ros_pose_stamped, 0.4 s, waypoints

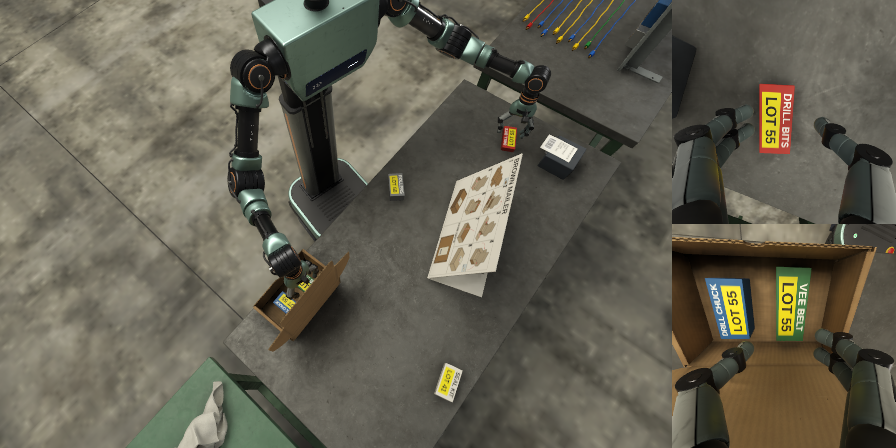R 522 -440 928, 6 6 -100, -34 94 4, 67, tips 0 -43 145, 12 42 147, -12 41 147. L 491 567 872, 11 -14 -98, -78 -63 0, 67, tips 0 43 146, 12 -41 147, -12 -41 147. Base. Camera 871 -482 2093, -36 20 -91, 59 81 -6
right_pose: {position: {x: 0.5223, y: -0.4400, z: 0.9282}, orientation: {x: -0.172, y: 0.984, z: 0.026, w: 0.034}}
right_gripper: {position: 0.0671}
right_thumb: {thumb_x: 0.0000, thumb_y: -0.0426, thumb_z: 0.1454}
right_index: {index_x: 0.0115, index_y: 0.0418, index_z: 0.1467}
right_middle: {middle_x: -0.0115, middle_y: 0.0414, middle_z: 0.1466}
left_pose: {position: {x: 0.4908, y: 0.5667, z: 0.8722}, orientation: {x: 0.899, y: -0.428, z: 0.079, w: 0.039}}
left_gripper: {position: 0.0668}
left_thumb: {thumb_x: 0.0000, thumb_y: 0.0426, thumb_z: 0.1456}
left_index: {index_x: 0.0115, index_y: -0.0414, index_z: 0.1466}
left_middle: {middle_x: -0.0115, middle_y: -0.0412, middle_z: 0.1467}
base: {forward: 0.0000, left: 0.0000, turn_left: 0.000}

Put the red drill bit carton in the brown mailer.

right_pose: {position: {x: 0.5225, y: -0.4398, z: 0.9282}, orientation: {x: -0.172, y: 0.984, z: 0.026, w: 0.034}}
right_gripper: {position: 0.0674}
right_thumb: {thumb_x: 0.0000, thumb_y: -0.0425, thumb_z: 0.1454}
right_index: {index_x: 0.0115, index_y: 0.0423, index_z: 0.1467}
right_middle: {middle_x: -0.0115, middle_y: 0.0413, middle_z: 0.1466}
left_pose: {position: {x: 0.4898, y: 0.5836, z: 0.8264}, orientation: {x: 0.901, y: -0.424, z: 0.078, w: 0.039}}
left_gripper: {position: 0.0523}
left_thumb: {thumb_x: 0.0000, thumb_y: 0.0349, thumb_z: 0.1456}
left_index: {index_x: 0.0115, index_y: -0.0338, index_z: 0.1467}
left_middle: {middle_x: -0.0115, middle_y: -0.0336, middle_z: 0.1467}
base: {forward: 0.0001, left: -0.0001, turn_left: 0.000}
